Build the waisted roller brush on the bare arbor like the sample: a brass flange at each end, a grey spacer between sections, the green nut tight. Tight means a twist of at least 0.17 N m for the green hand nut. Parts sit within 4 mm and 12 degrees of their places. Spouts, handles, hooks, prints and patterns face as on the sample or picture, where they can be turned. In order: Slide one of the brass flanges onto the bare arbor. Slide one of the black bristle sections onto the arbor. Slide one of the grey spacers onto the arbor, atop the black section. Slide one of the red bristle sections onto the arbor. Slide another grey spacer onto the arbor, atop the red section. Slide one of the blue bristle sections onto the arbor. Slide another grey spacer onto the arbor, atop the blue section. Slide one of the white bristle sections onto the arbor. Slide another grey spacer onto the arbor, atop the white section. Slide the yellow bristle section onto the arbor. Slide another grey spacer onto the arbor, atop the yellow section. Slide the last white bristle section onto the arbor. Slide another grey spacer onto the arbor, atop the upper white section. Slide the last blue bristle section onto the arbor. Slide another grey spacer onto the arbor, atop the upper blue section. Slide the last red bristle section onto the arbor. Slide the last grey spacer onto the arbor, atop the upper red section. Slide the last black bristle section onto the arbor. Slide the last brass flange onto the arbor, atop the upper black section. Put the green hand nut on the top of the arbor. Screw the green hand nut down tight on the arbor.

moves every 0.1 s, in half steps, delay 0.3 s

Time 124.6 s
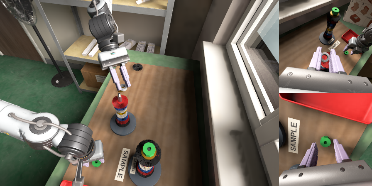C550 R462637284500600500403500475045e383540299 L489583329536564432412500453024e464526454

hold
L502506495
L503514490
L502518493
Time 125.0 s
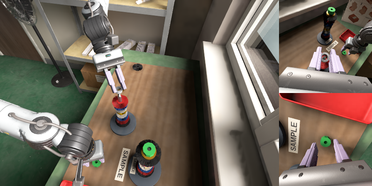C550 R462637284500600500403500475045e383540299 L487583327536564432412500453024e463528452

L499522498
L498524501
L498528501
L500534500
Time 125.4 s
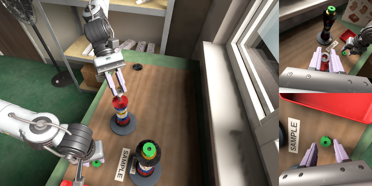C550 R462637284500600500403500475045e383540299 L487585325536564432412500453024e463529450

L500542500500500500514
L499530498
L500514500
L502504499
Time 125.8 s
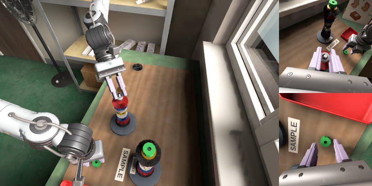C550 R462637284500600500403500475045e383540299 L487592326536565432412500453024e462530449

hold
hold
hold
hold
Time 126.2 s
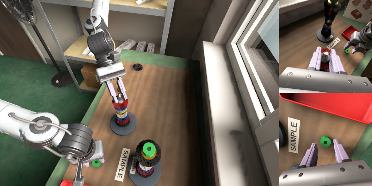C550 R462637284500600500403500475045e383540299 L487596325536564432412500453032e462530447

hold
L494492522
L490486547500500500540
L499496574500500500540
L512508590500500500540
L518520600500500500540
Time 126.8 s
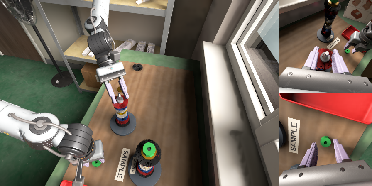C550 R462637284500600500403500475045e383540299 L486595327536564432412500453038e461530449

L520528600500500500532
L520534600
L521534597
L519536598
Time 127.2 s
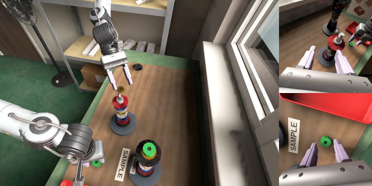C550 R462637284500600501403500475045e383540299 L488596346536564432412500453062e463521463

L519538598
L519538598
L519538598
L518540596
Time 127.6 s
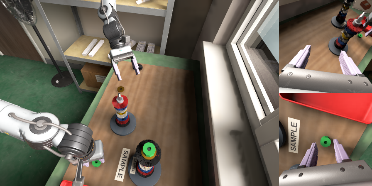C550 R462637284500600501403500475045e383540299 L492604367536564432412500453080e464511473

L518540596
L516542595
L516544595
L516544595
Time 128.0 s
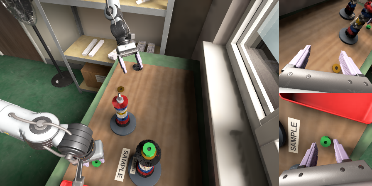C550 R462637284500600500403500475045e383540299 L497612389536564432412500453080e464505478

L515544593
L512548590
L510548584
L506544564
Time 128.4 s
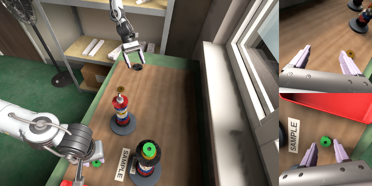C550 R462637284500600500403500475045e383540299 L501622410536564432412500453080e463505479

L503536540
L500520517
L500506506
hold
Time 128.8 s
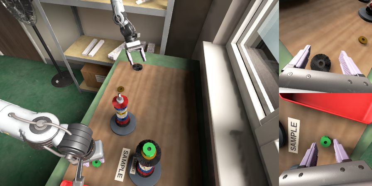C550 R462637284500600500403500475045e383540299 L503632428535564432412499453080e460511475

hold
L499514498
L497528499
L497534497
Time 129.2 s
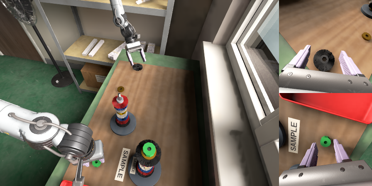C550 R462637284500600500403500475045e383540299 L503634430536564432412500453080e459513473

L499530498499500498478
L500520500
L500510500
hold
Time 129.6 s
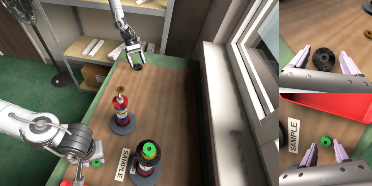C550 R462637284500600500403500475045e383540299 L502639430536564432412500453080e458518469

hold
hold
L500500500501500502492
hold
